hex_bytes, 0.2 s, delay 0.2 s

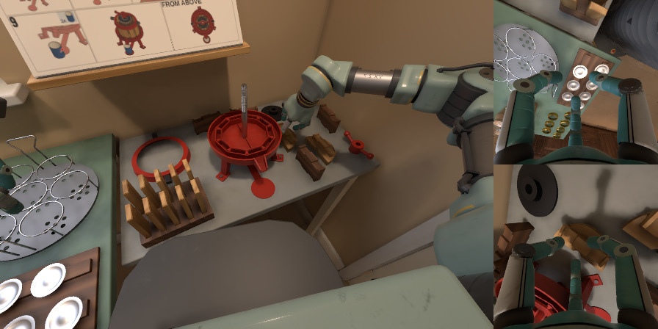R 145 459 545, -15 92 36, 35 39 -85, 41, tips 0 -29 146, 25 14 147, -25 14 147. L -364 254 137, 0 100 0, 97 0 -25, 48, tips 0 32 147, 27 -16 146, -27 -16 147. Base. Head -11 51. Camera 522, 0 78 63, 100 0 0

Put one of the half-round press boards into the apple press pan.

7F780B80A8017E7808B4B800800800800800800800800800800800800800800800A93800800800800800800800800800800800800800800
